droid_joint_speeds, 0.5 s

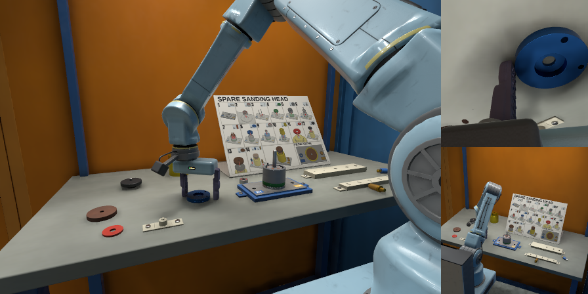R joints 2 43 33 110 -49 44 78, 510 175 14, 0 0 -100, -56 -83 0, 72. Torso joints 521. Camera -29 265 229, 93 -31 -18, -32 -95 -1

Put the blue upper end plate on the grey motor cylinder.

[-0.01, -0.01, -0.02, 0.01, -0.01, -0.02, 0.02, 0.56, 0.000]
